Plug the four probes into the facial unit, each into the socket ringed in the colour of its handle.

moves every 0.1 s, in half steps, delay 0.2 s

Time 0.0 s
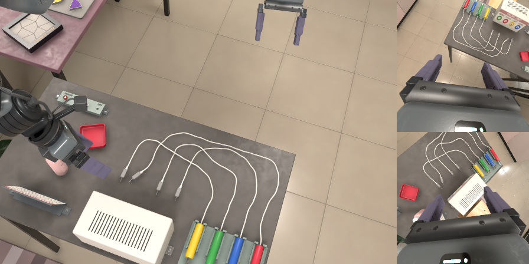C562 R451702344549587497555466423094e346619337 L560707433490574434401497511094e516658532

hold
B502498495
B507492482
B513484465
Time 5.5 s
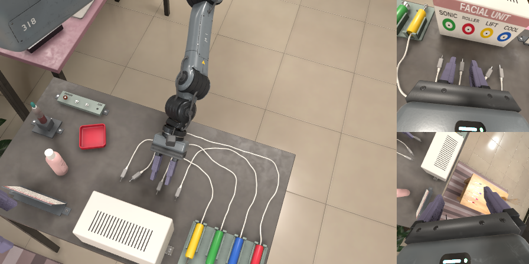C562 R411702306545587480525466409094e310619336 L480770357473559424406500534034e512706481

L500512498
hold
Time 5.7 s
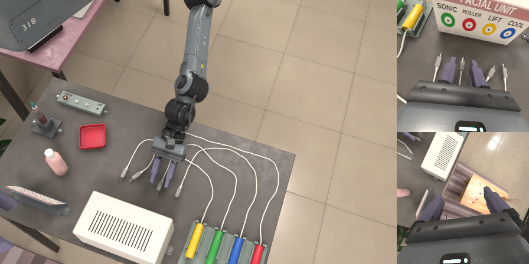C562 R411702306545587480525466409094e310619336 L480774356473559424406500534034e510707480

hold
L500500500500500500466
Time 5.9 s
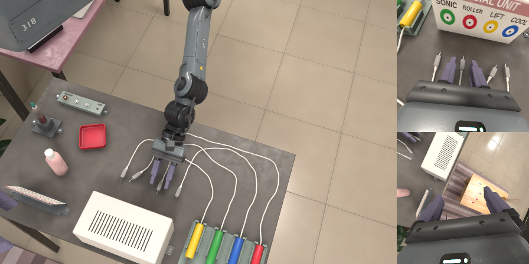C562 R411702306545587480525466409094e310619336 L479775356473559424406500534034e510708479

hold
hold
hold
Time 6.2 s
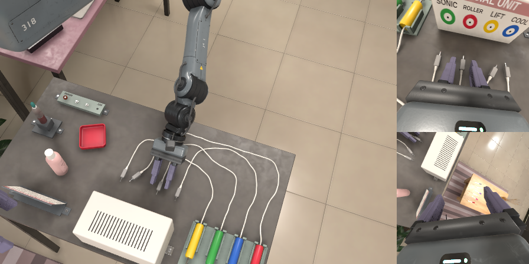C562 R411702306545587480525466409094e310619336 L480775356473559424406500534034e510708479

hold
hold
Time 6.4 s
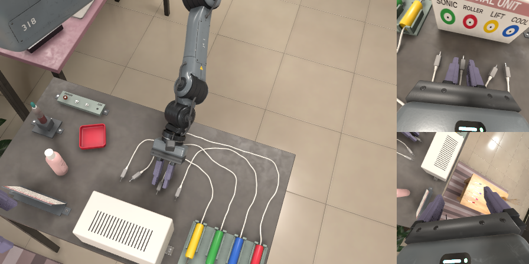C562 R411702306545587480525466409094e310619336 L480775356473559424406500534015e510708479

hold
hold
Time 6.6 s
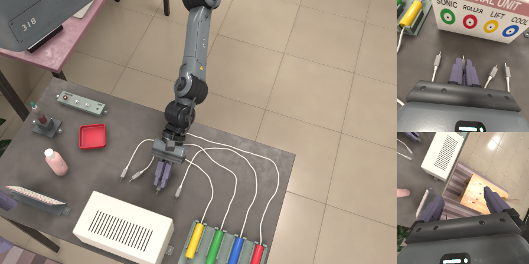C562 R411702306545587480525466409094e310619336 L480775356473559424406500534010e510708479

L505478493
L515458482
L532454458
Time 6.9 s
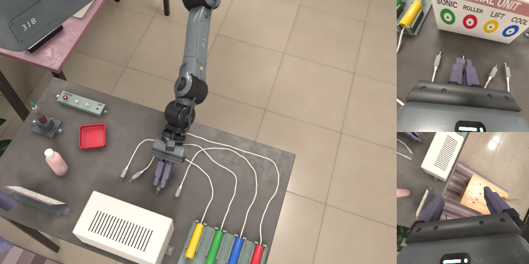C562 R411702306545587480525466409094e310619336 L480775356473559424406500534010e510708479

L542462439
L531476432
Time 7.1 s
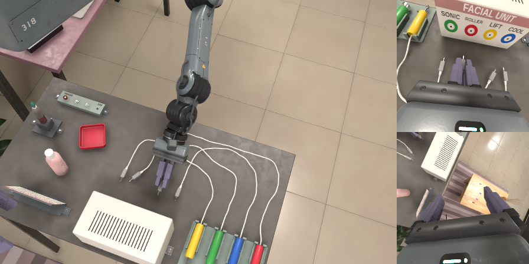C562 R411702306545587480525466409094e310619336 L482769353473559424406500534010e512707478

L512492437
L496502451
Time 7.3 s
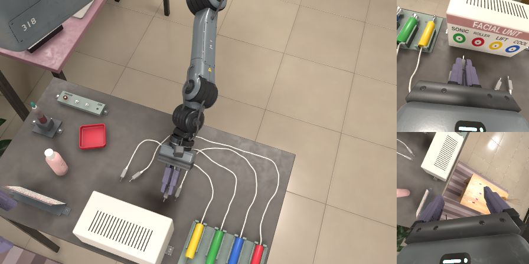C562 R411702306545587480525466409094e310619336 L487766345473559424406500534010e513705473

L492502467
L494500483
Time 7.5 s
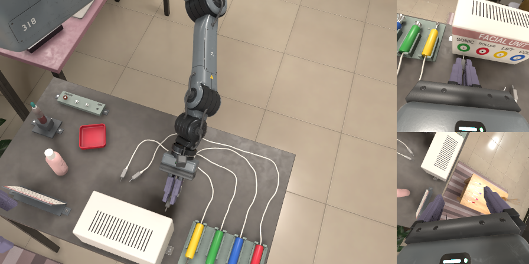C562 R411702306545587480525466409094e310619336 L487765339472559424406500534010e513704465

hold
hold
